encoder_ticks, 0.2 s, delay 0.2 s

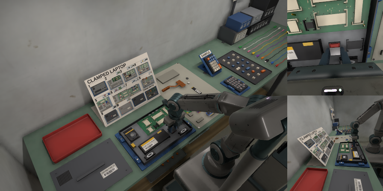R joints 12 -12 34 134 8 56 14, 312 127 40, 0 0 -100, 5 -100 0, 29. Torso joints 322. Base. Camera -131 597 986, 58 -37 -73, -56 -83 -2
2186,1911,2438,3574,2138,2688,2209,29,322,0,0,2048

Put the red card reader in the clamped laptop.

2186,1915,2440,3577,2137,2682,2212,0,322,0,0,2048
